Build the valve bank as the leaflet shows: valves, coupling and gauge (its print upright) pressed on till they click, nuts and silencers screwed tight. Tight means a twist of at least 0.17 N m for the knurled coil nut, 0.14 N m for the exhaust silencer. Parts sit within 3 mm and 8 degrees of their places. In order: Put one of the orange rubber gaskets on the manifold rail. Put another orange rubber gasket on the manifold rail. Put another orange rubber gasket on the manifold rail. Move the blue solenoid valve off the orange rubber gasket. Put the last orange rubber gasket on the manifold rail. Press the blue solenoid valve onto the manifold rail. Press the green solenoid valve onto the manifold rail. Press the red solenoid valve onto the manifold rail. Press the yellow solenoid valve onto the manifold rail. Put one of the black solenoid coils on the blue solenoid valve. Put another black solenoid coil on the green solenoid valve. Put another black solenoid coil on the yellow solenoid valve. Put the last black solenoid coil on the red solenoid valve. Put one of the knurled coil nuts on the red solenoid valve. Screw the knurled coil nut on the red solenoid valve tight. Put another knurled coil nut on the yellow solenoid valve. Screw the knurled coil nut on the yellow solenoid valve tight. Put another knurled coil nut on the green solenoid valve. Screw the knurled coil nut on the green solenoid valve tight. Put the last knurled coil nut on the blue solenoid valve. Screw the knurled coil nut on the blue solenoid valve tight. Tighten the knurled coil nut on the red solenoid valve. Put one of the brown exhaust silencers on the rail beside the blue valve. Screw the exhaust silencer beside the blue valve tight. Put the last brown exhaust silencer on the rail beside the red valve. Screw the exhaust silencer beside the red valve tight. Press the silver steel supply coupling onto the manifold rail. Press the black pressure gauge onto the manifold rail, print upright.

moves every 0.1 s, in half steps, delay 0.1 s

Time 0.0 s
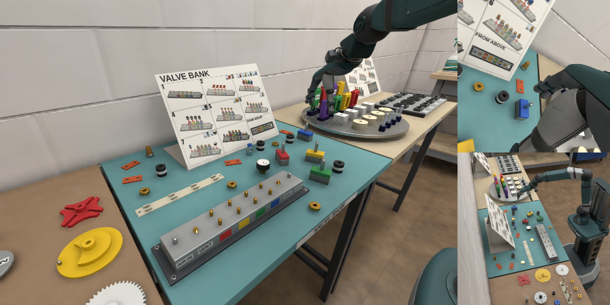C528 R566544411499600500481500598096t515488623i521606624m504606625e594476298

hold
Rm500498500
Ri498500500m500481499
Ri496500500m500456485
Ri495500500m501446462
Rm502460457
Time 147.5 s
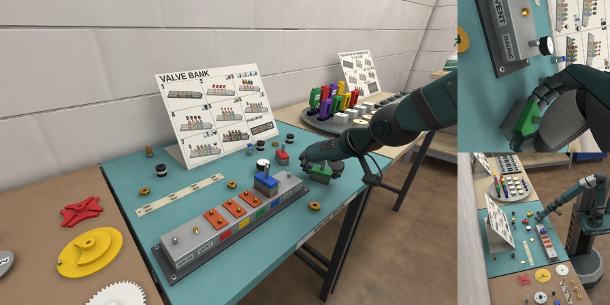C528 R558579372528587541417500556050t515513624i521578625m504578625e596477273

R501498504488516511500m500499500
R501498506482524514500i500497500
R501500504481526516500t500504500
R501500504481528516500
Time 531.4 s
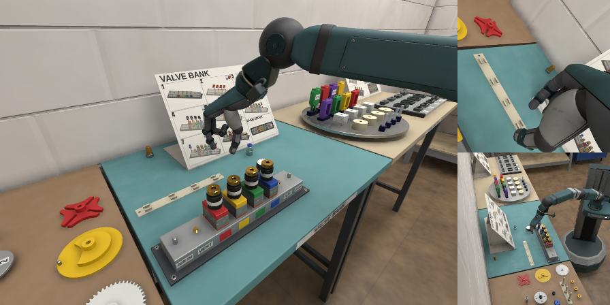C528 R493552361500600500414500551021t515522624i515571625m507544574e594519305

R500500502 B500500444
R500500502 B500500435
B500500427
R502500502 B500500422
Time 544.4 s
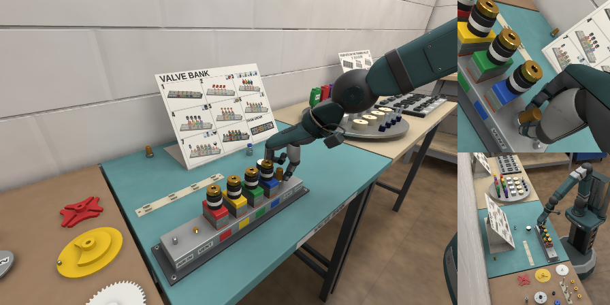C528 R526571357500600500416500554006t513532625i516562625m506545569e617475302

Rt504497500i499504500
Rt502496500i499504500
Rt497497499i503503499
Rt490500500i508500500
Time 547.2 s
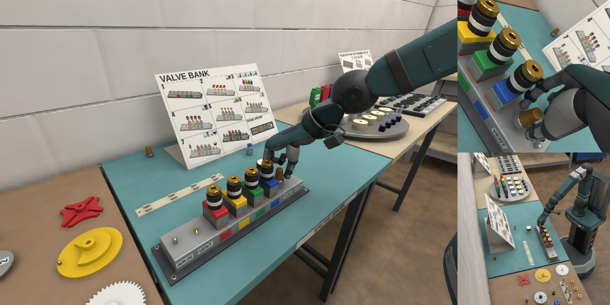C528 R526571357500600500416500554003t501534625i529560625m506545569e617475302

Rt509509498i495491497
Rt509505499i496494498
hold
Rt509505499i496495498
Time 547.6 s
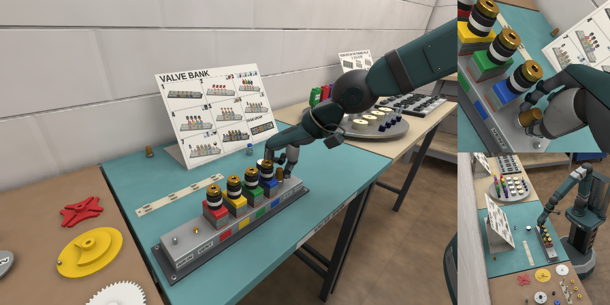C528 R526571357500600500416500554000t504536624i526557625m506545569e617475302

Rt509506499i495495498
Rt510506498i494495497
Rt511507498i495494497
Rt511508497i495493497
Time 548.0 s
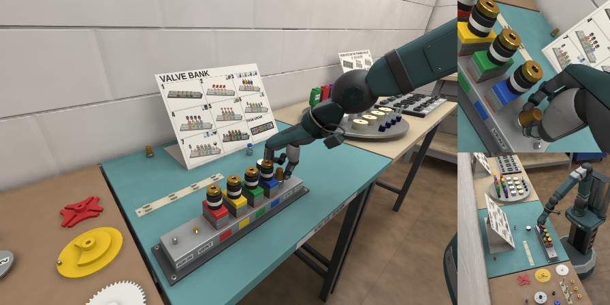C528 R526571357500600500416500554005t508533625i520561625m506545569e617475302

Rt510509497
hold
Rt504499500i499502500
Rt503496500i500505500
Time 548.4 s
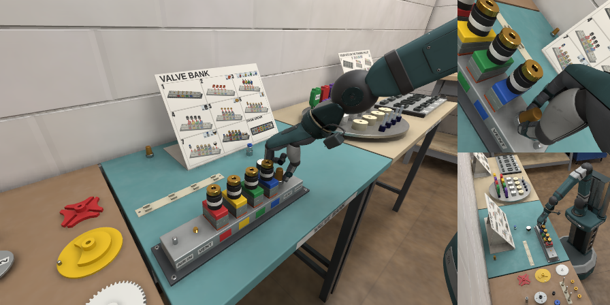C528 R526571357500600500416500554007t514531625i515563625m507545569e617475303

Rt501496500
Rt496498500i504502500
Rt489502500i509498500
Rt486505500i512495500
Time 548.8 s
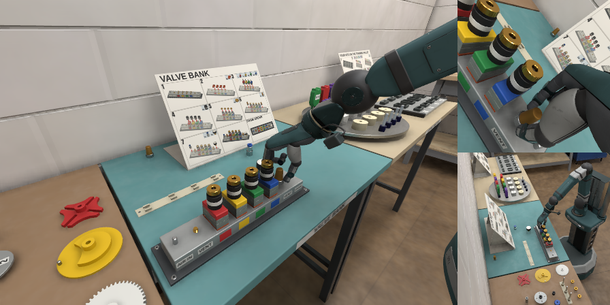C528 R526571357500600500416500554012t513528625i518566625m507545569e617475302

Rt490507500i510493500
Rt497508499i504493499
Rt504509499i498492498
Rt507510499i494491498
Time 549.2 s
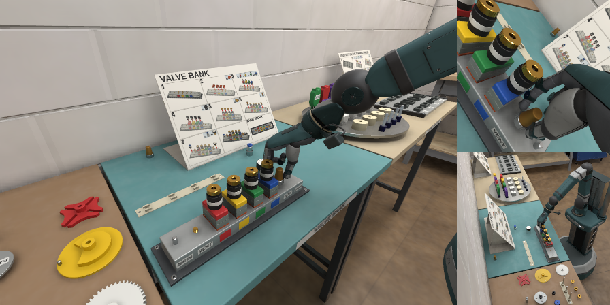C528 R526571357500600500416500554000t502537624i528557624m506545569e617475302

Rt508506500i495494499
hold
Rt509505499i497495498
Rt509506498i496495497
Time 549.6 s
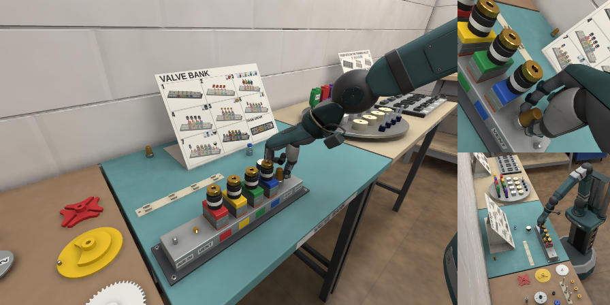C528 R526571357500600500416500554000t504536625i525558625m506545569e617475302

Rt510506498i495495497
Rt510507497i494494497
Rt510508498i495493498
Rt510509497
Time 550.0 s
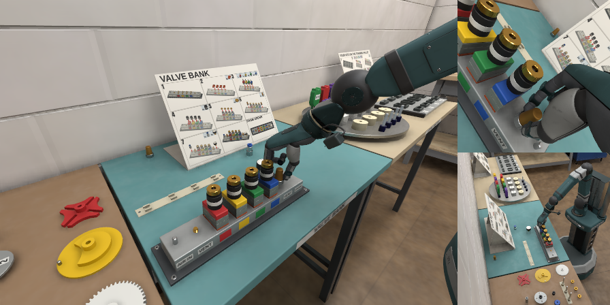C528 R526571357500600500416500554006t510533625i518561625m506545569e617475302

Ri498492497
Rt504500500i498501500
Rt503497500i498504500
Rt503496500i500505500
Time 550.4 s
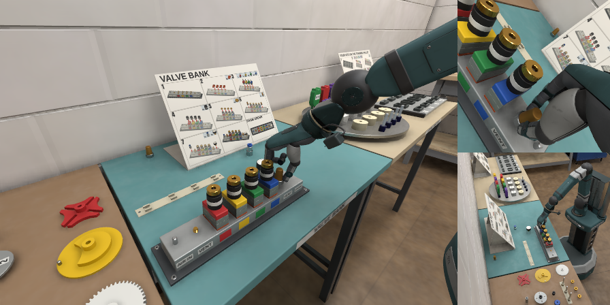C528 R526571357500600500416500554009t515530625i515564625m507545569e617475302

Rt499497499i502503499
Rt492500500i508500500
Rt487504500i512496500
Rt487507500i512494500
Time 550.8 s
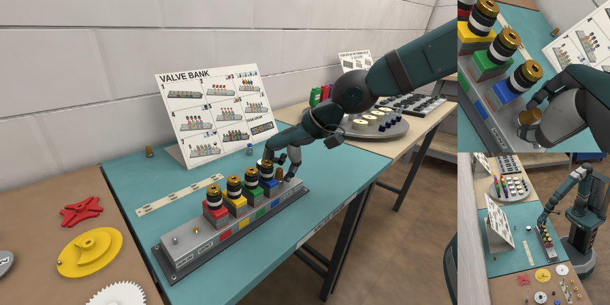C528 R526571357500600500416500554011t508529625i523565625m506545569e617475302

Rt493508500i506493500
Rt501509499i499492499
Rt507510499i495490498
Rt508509499i495491498
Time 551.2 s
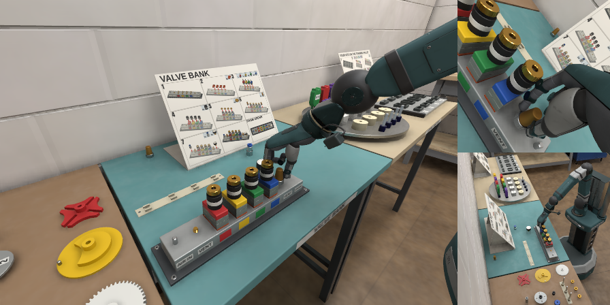C528 R526571357500600500416500554000t503538624i527557625m506545569e617475302

Rt508505499i496494498
Rt508505499i496495498
Rt509505499i495495498
Rt510505498i495495497
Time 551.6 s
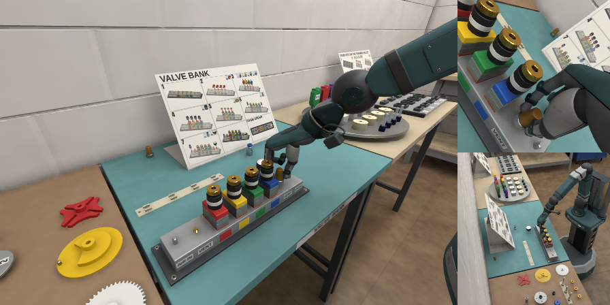C528 R526571357500600500416500554000t504536624i525558625m506545569e617475302

Rt511506498i495495497
Rt511507498i495494497
Rt510509497i495493497
Rt509509497
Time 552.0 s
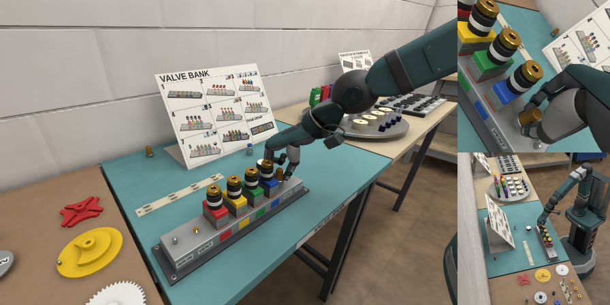C528 R526571357500600500416500554006t510533625i518561625m506545569e617475302

Rt508510497
Rt504498500i500502500
R500500500t502496500i499505500
Rt500496500i500504500
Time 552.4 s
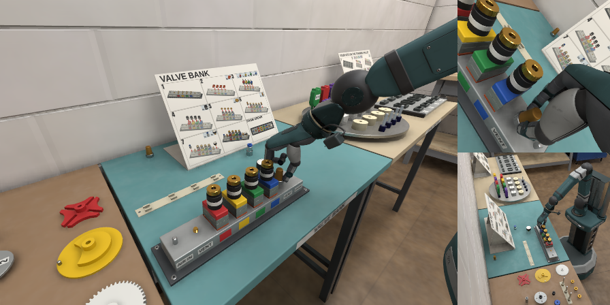C528 R526571357500600500416500554008t515531625i515563625m507545569e617475303

Rt494498500i505502500
Rt489502500i511498500
Rt487506500i513494500
Rt491508500i509493500
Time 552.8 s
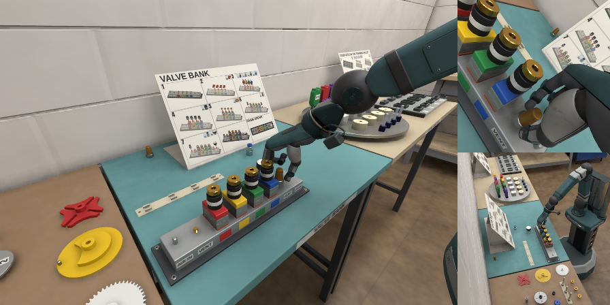C528 R526571357500600500416500554009t505530625i526564625m506545569e617475303

Rt498508499i502493499
Rt505509499i496491498
Rt507510499i494491498
Rt508506500i496494499
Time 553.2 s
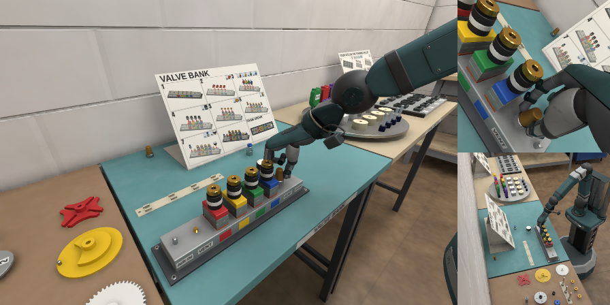C528 R526571357500600500416500554000t503537624i527557625m506545569e617475303

Rt508505499i496495498
Rt509505499
Rt510505498i496495497
Rt510506498i495495497
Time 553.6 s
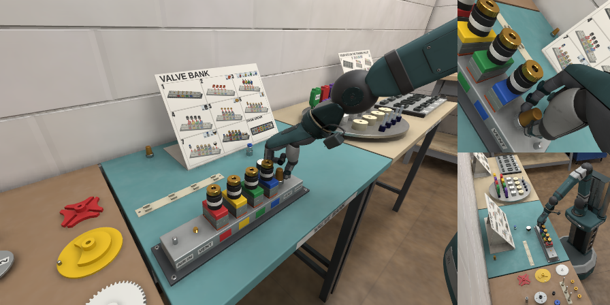C528 R526571357500600500416500554002t505535625i524559625m506545569e617475303

Rt510507498i494494498
Rt510508498
Rt510509497i497492497
hold
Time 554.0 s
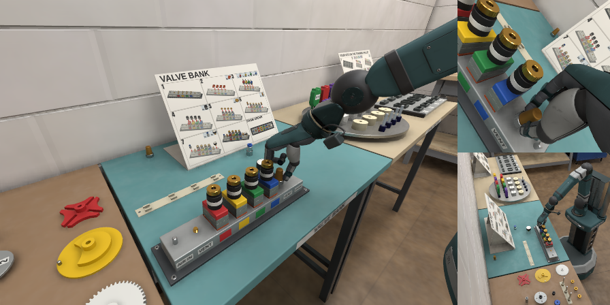C528 R526571357500600500416500554006t512532625i517562625m506545569e617475303

Rt504500500i498501500
Rt503497500i499504500
Rt502496500i499505500
Rt498498499i503503499
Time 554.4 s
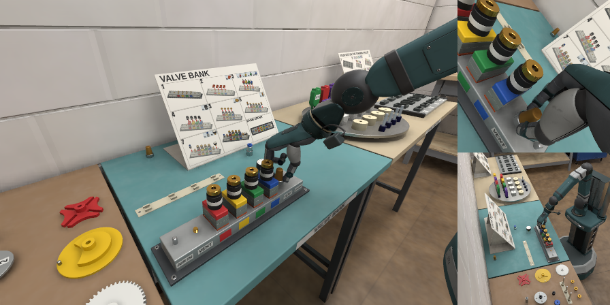C528 R526571357500600500416500554011t516529625i515565625m507545569e617475303

Rt491501500i509500500
Rt486505500i512496500
Rt488507500i511494500
Rt495507499i505493499
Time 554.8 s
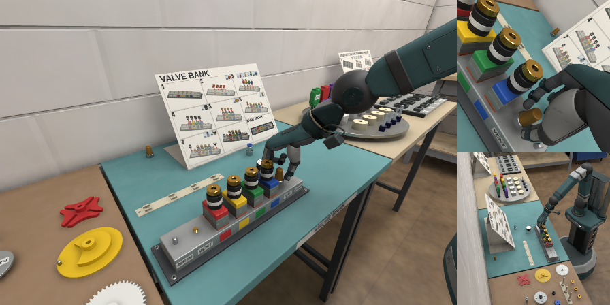C528 R526571357500600500416500554008t504531625i526564625m506545569e617475303

Rt503509499i499491499
Rt507510499i494490498
Rt509506500
Ri496495498
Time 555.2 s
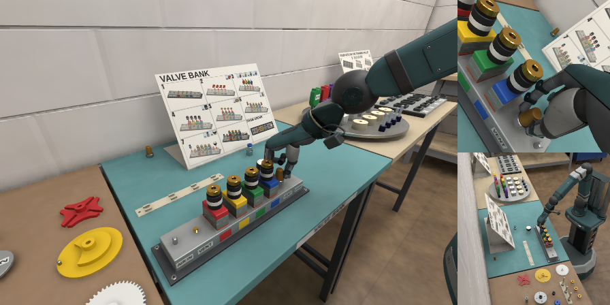C528 R526571357500600500416500554000t503538624i527557625m506545569e617475303

Ri496495498
Rt509505499i496495498
Rt510506498i496495497
Rt510506497i495494497
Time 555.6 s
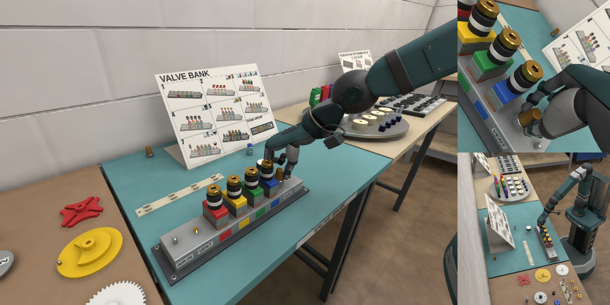C528 R526571357500600500416500554002t506535625i523559625m506545569e617475302

Rt511507497i495494497
Ri495493497
Rt509510498i497492498
Rt505500500i498500500
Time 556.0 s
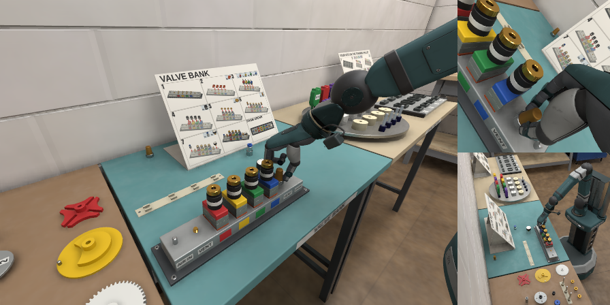C528 R526571357500600500416500554006t513532625i516562625m507545569e617476303

Rt503498500i499503500
Rt502496500i499504500
Rt499497500i501503500
Rt493499500i506501500
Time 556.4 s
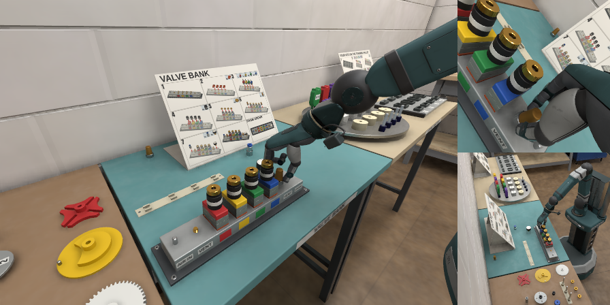C528 R526571357500600500416500554011t516529625i515565625m507545569e617475303

Rt488503500i512497500
Rt487507500i513494500
Rt492508499i507493499
Rt499508499i500493499
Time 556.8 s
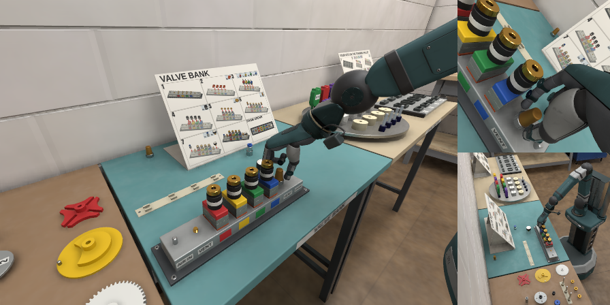C528 R526571357500600500416500554006t502532625i528562625m506545569e617475303

Rt506509499i496491498
Rt508509499i495491498
Rt508506500i496494499
Rt508505499i496495498
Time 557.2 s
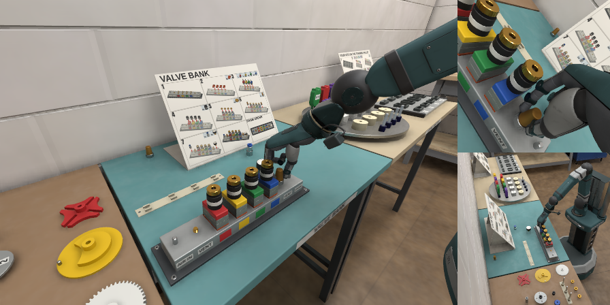C528 R526571357500600500416500554000t503537624i526557625m506545569e617475303

R500502500t509505499i496495498
Rt510505498i496495497
Rt510506498i495495497
Rt511507498i495494497
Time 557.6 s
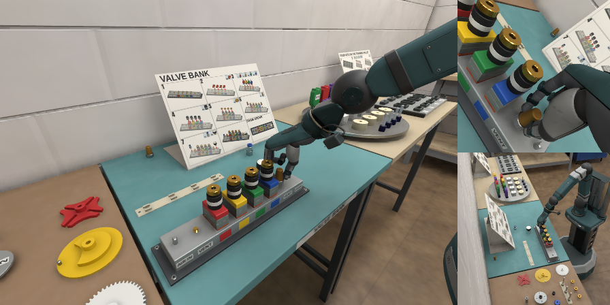C528 R526571357500600500416500554002t506535624i523559625m506545569e617475303

Rt511508498i495493498
hold
Rt508510497
Rt504499500i498502500
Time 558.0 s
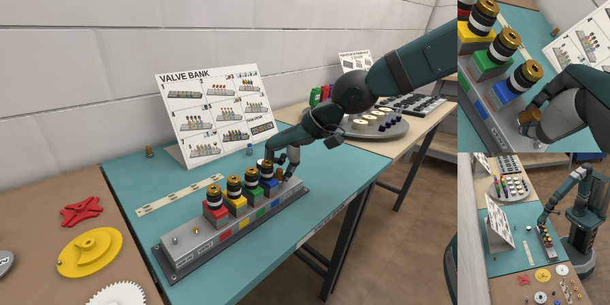C528 R526571357500600500416500554006t513532625i516562625m506545569e617475303

Rt504496499i499505499
Rt502496499
Rt496498500i504502500
Rt489501500i509499500
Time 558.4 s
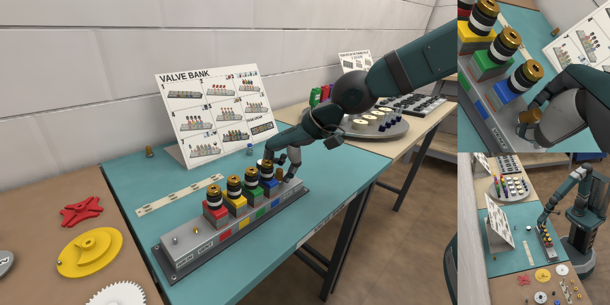C528 R526571357500600500416500554012t516529624i516566625m507545569e617476303

Rt486505500i512495500
Rt490508500i510493500
Rt497508500i504493500
Rt504509499i497491498
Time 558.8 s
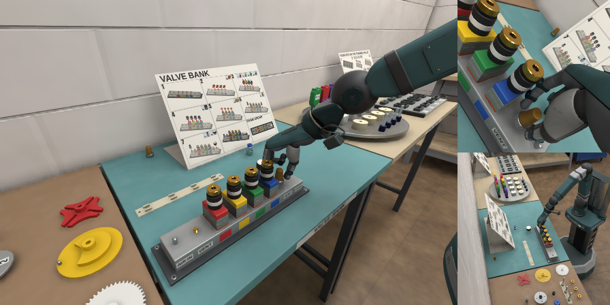C528 R526571357500600500416500554004t501534625i529561625m506545569e617476303

Rt508510499i495490498
Rt509506499i496494498
Ri496495498
hold
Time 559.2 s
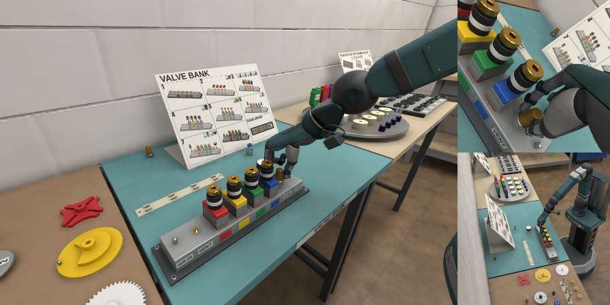C528 R526571357500600500416500554000t504537624i526557625m506545569e617475303

Rt509506499i495495498
Rt510506498i495495497
Rt511506498i495494497
Rt511508497i496493497
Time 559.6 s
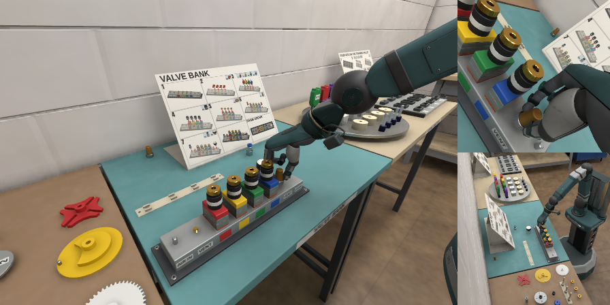C528 R526571357500600500416500554004t508533625i521560625m506545569e617476303

Rt510509497i496493497
hold
Rt505500500i498501500
Rt503497500i499503500
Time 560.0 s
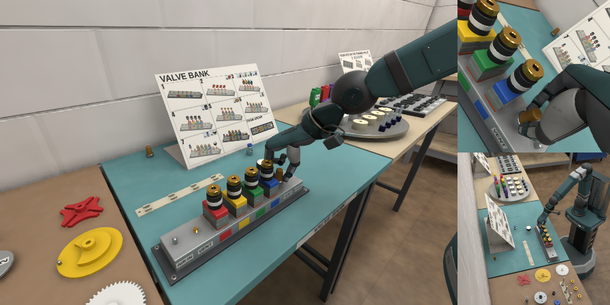C528 R526571357500600500416500554007t514532625i515562625m507545569e617476303

Rt502496500i499504500
Rt499497500i502503500
Rt492500500i508501500
Rt487504500i512497500
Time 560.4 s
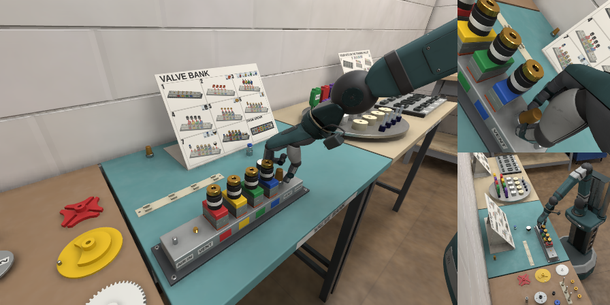C528 R526571357500600500416500554012t515528625i517566625m507545569e617475303

Rt487507500i512494500
Rt494508500i506493500
Rt501509499i499492499
Rt507510499i495490498
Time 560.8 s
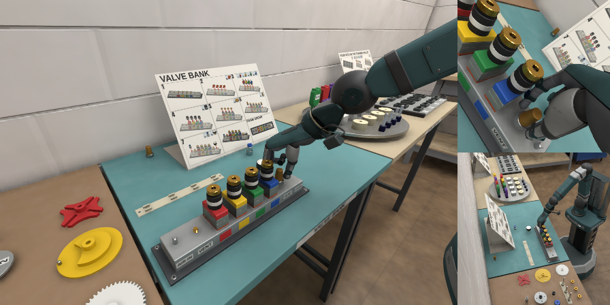C528 R526571357500600500416500554000t502536625i529558625m506545569e617476303

Rt508509499i495491498
Rt508505499i496494498
Rt508505499i496495498
Rt509505499i496495498
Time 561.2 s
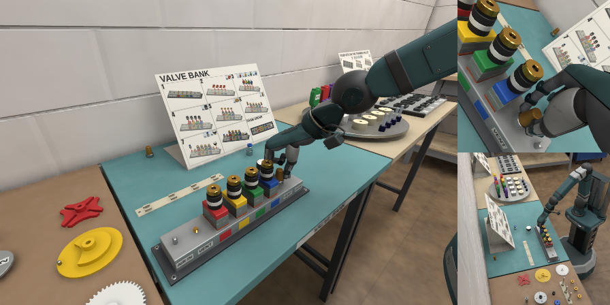C528 R526571357500600500416500554000t504536625i525557625m506545569e617476303

Rt510506498i495495497
Rt511506498i495495497
Rt511507498i495494497
Rt510509497i495493497
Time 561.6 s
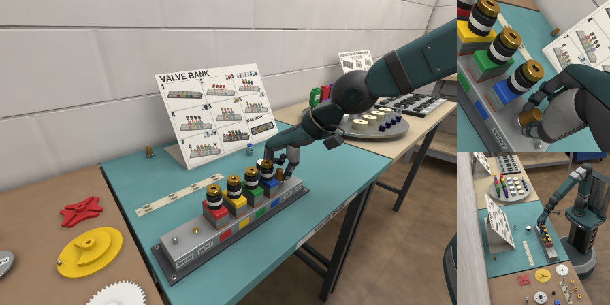C528 R526571357500600500416500554005t508533625i520561625m506545569e617476303

Rt509509497
Ri499492498
Rt504499500i500502500
Rt503496500i500505500
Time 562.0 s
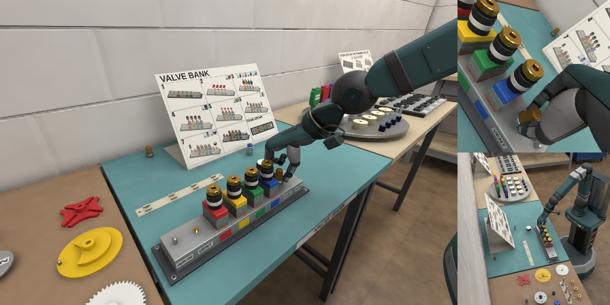C528 R526571357500600500416500554007t514531625i515563625m507545569e617476303

Rt500496500
Rt494498500i505502500
Rt488502500i510498500
Rt487506500i513494500
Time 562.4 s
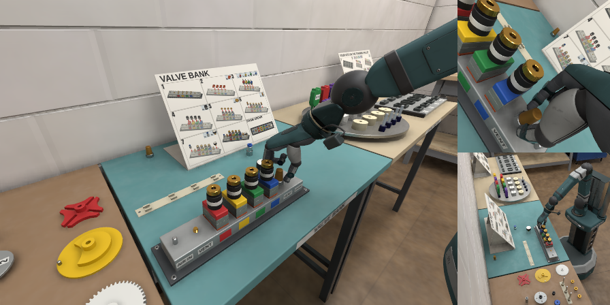C528 R526571357500600500416500554012t509528625i521566625m506545569e617476303

Rt491508500i509493500
Rt498508499i502493499
Rt505509499i496491498
Rt508509499i494490498
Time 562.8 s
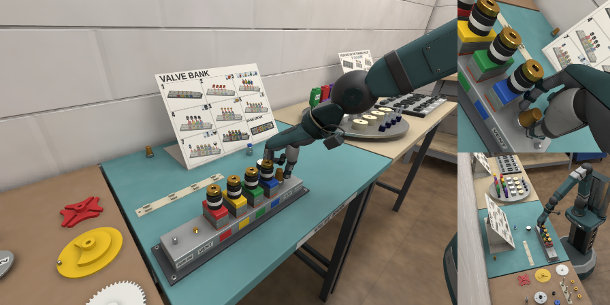C528 R526571357500600500416500554000t502537624i528557624m506545569e617476303

Rt508506500i496494499
Rt508505499
Rt509505499i496495498
Rt510505498
